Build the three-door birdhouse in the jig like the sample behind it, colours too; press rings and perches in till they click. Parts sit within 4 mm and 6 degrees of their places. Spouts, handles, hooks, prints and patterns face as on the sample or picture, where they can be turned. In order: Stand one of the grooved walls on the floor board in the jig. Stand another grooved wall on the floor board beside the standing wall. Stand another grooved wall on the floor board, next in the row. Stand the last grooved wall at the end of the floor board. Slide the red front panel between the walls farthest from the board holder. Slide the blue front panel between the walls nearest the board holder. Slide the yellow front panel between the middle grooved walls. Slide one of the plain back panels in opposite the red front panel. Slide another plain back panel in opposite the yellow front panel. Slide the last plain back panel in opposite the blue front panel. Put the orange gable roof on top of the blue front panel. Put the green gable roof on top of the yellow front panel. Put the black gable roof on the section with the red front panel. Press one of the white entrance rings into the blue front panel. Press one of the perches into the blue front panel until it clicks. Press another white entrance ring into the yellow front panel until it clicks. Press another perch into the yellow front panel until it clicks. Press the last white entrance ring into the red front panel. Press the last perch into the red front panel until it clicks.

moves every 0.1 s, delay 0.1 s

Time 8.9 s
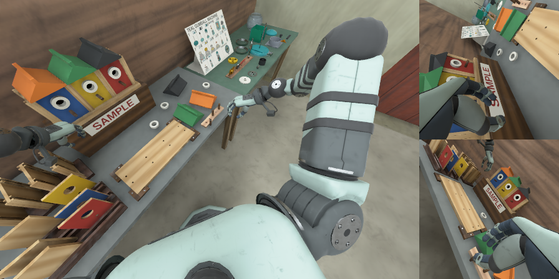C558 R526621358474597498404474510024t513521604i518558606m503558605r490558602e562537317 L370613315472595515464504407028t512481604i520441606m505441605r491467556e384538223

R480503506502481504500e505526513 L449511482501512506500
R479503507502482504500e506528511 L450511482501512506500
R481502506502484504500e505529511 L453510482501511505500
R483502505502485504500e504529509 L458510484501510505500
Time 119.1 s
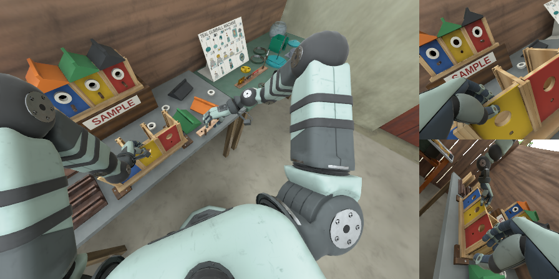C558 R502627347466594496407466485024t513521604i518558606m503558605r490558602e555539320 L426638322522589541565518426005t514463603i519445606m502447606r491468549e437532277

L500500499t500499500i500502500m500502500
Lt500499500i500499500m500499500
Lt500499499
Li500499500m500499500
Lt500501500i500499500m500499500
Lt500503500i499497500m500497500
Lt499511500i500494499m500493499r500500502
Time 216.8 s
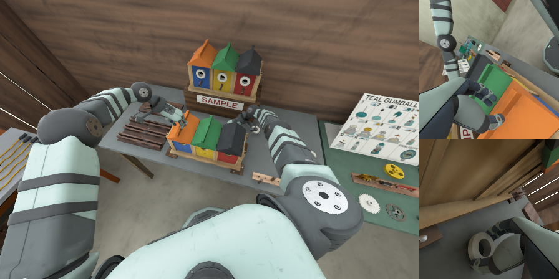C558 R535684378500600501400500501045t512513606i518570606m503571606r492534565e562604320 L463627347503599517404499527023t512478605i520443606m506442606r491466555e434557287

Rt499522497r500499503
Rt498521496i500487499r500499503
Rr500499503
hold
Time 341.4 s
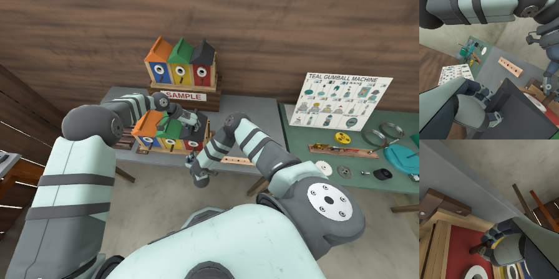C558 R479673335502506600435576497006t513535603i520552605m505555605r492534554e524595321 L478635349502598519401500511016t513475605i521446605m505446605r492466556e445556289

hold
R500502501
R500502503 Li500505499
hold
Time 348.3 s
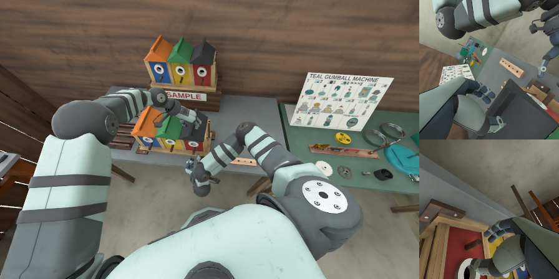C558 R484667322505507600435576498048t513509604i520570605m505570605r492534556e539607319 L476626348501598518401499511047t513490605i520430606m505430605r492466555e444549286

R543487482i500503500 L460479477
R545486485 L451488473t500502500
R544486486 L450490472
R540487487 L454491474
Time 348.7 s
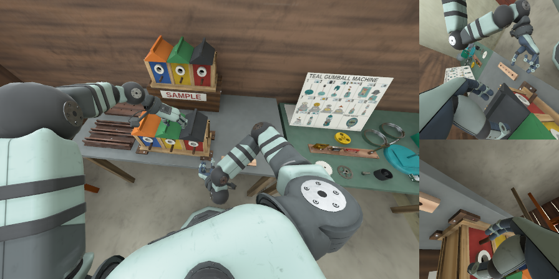C558 R503661316504507600435576497055t513506604i520573605m505573605r492534556e553606320 L458618338501598518401499511055t512494604i520427606m505427605r492466555e437537280

R534489488 L460492476
R525492491 L469494482
R517496494 L479497488
R509499497 L490499494
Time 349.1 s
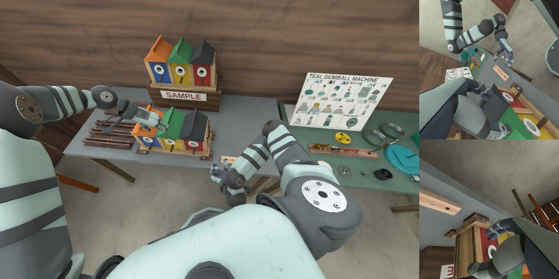C558 R514657312505507600435576498055t513506604i520573605m505573605r492534556e561604320 L444615330501598518401499511055t512495605i520427606m505427605r492466555e431533276

hold
L500501499
hold
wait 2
L501501499
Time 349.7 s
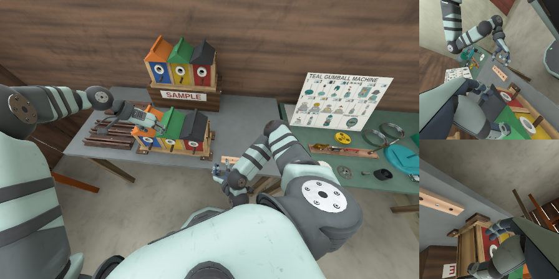C558 R515657312505507600435576498055t513506604i520573605m505573605r492534556e561604320 L444615330501598518401499511055t512495605i520427606m505427605r492466555e431533276

hold
R500500498 L501501499
hold
hold
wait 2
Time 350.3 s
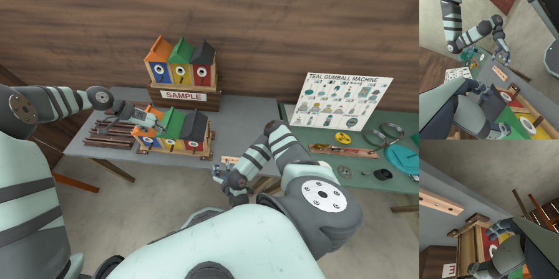C558 R515657312505507600435576498055t513506604i520573605m505573605r492534556e561604320 L444615330501598518401499511055t512495605i520427606m505427605r492466555e431533276

hold
hold
hold
hold
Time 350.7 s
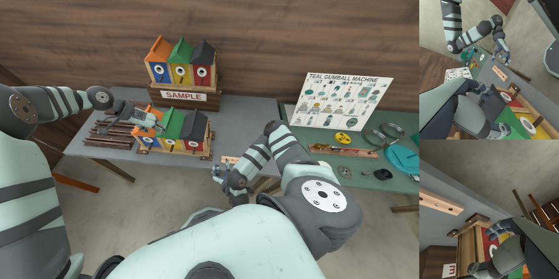C558 R515657312505507600435576498055t513506604i520573605m505573605r492534556e561604320 L444615330501598518401499511055t512495605i520427606m505427605r492466555e431533276

hold
hold
hold
hold
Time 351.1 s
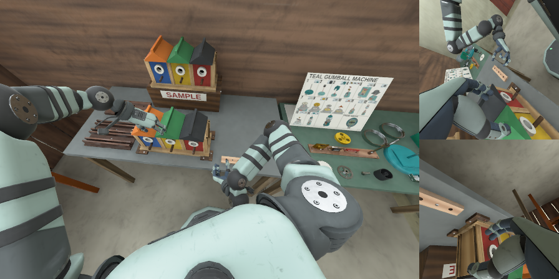C558 R515657312505507600435576498055t513506604i520573605m505573605r492534556e561604320 L444615330501598518401499511055t512495605i520427606m505427605r492466555e431533276

done
